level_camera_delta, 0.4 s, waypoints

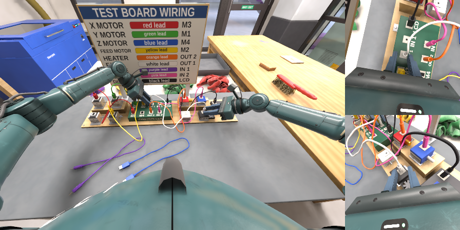R 171 412 414, -74 56 37, 44 -2 90, 28. L -121 410 478, 53 85 4, 6 1 -100, 28. Base. Head 0 47. Camera 465, 0 73 68, 100 0 0

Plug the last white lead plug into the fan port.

R505489493497500500501 L496487498499501501501 E501500
